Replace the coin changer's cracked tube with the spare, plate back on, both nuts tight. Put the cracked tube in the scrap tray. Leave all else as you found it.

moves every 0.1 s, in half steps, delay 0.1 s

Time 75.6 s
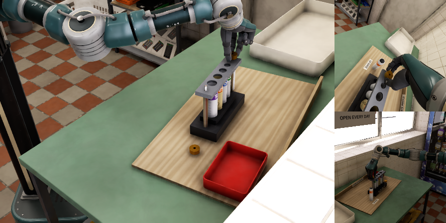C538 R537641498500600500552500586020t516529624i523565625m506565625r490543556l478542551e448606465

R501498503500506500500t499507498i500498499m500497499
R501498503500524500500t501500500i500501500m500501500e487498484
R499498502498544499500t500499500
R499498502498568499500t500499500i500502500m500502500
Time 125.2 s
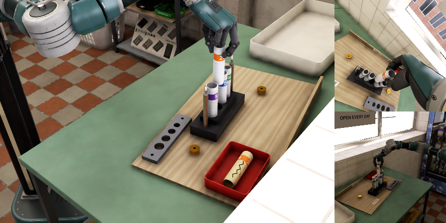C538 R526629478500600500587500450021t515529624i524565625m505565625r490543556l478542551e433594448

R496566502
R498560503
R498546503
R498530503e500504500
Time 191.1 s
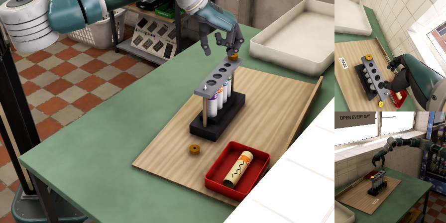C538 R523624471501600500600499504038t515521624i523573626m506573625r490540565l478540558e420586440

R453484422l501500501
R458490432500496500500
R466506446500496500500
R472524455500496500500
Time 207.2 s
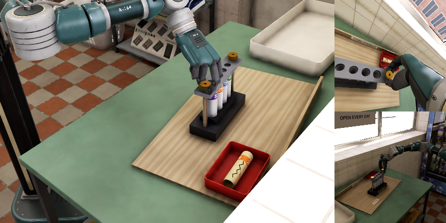C538 R517641463500600500556500417020t515529624i524564625m506565625r490543556l478542551e428591445

R497494501499596502500t500502500i500499500m500499500
R496496502499560502500t500499500i500501500m500501500
R494496501500502500500t501499500i500502500m500501500
R493498500500450500500t501499500i500502500m500502500
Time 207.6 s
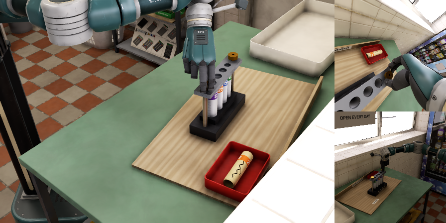C538 R517641463500600500495500400022t514528624i524564625m506566625r490543556l478542551e441590456

R493498500502410501500t500498500i500502500m500502500e439494443
R496500502502388501500t500496500i500503500m500503500
R499500502502380501500
R496504502502380501500i500502500r500500503l500499503
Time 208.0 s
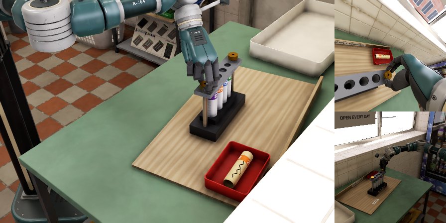C538 R516641463500600500553500415029t515524624i524568625m506569625r490543556l478542551e426590444

R499500502502382501500i500502500r500499504
R498500503503388499500m500501500r500498507l501498506
R499498502501396498500l500499503
R499498502503404499500r499501503l500500503
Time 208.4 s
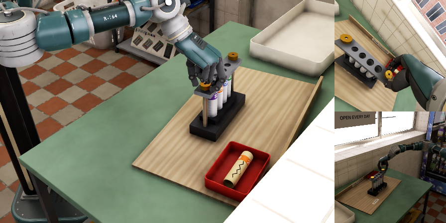C538 R516641463499600500595501469032t515523624i524570625m506570625r490541560l478540555e416592438

R499498502504408498500t500505500i500496500m500495500r500499503l501499503
R499500502504410498500r500499503l501499503
R499498502501410498500t500505500i500496500m500495500e525504509
R499498504501416498500t500501500i499500500m501500500
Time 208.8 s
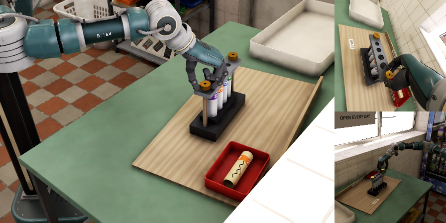C538 R516641462499600500595501533026t515526624i524567625m506567625r490540565l479539559e414594437

R498496506501426498500t501505499i500498500m500498499r500500499l500500499
R497498505500468500500t501512497i499495499m500495498r500500497l500500498
R496498502500518500500t501517495i499493498m500493497l501500497
R497498501500560500500t500516495r500500497
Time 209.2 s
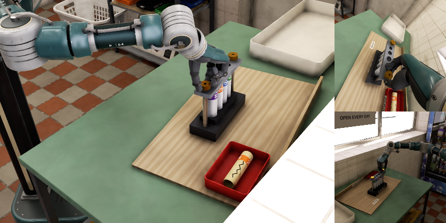C538 R516641463500600500570500571022t516528624i523565625m506565625r490540565l479539558e420595440

R499498502498578499500t500517495i500493498m500492497r500500497l501501497
R499496502498586499500r500500497
R499496502498588499500i499493498r500500497l500500498
R499498502498590499500m499491497r500500497l500500498e501484503
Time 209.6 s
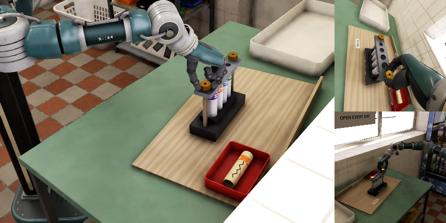C538 R516641463500600500595500531020t515529624i524564625m507566625r490540561l479540555e414593437

R499498502498594499500
R499496502498602499500e535500516
R497496501498612499500t502516495r500501498l500501499
R497496501498618499500
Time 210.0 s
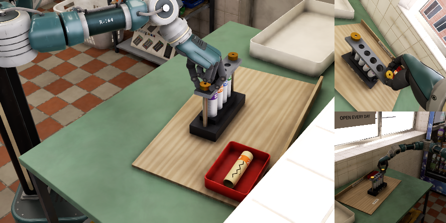C538 R516641463500600500591500459020t515529624i524564625m506565625r490540558l479540553e419592439

R497496501498622499500e586496552
R497496501497622501500r499501499l500501499e591488565
R497496501497618501500t501511497i499495499m500494498
R496496502497598501500t500503499i500499499m500498499r501500500
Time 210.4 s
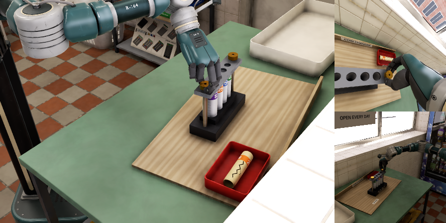C538 R516641463500600501541501409020t516529624i524564625m506565625r490541557l478541552e431591447

R494496501498568499500t500499500i500501500m500501500r501499501l500499501e547502545
R494496501500512500500t500499500i500501500m500501500
R496496502500460500500t500499500i500502500m500502500
R497498501502414501500t500498500i500503500m500503500
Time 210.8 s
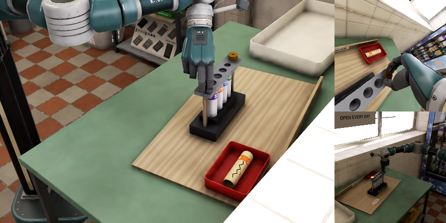C538 R516641463500600500495500400024t516527624i524566625m506566625r491541557l478541552e440591455

R497498501502392501500t500497500i500503500m500503500e424496438
R497498501500380500500
R498500503500378500500
R498500503503382499500m500501500r500499502l501500502
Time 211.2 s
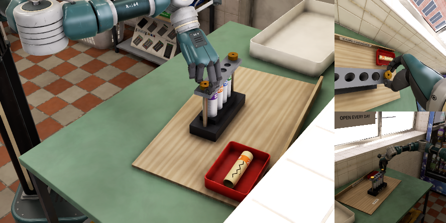C538 R516641462499600500567500425030t516524624i524569625m506570625r491540557l478540552e423591441

R498500503503386499500t499499500i500501500r499501504l500500503
R498498503503396499500r499500505l500499503e454504479
R499498502501404498500r500499503l501498503
R501496503504408498500t500504500i500497500m500496500r500500505l501499505
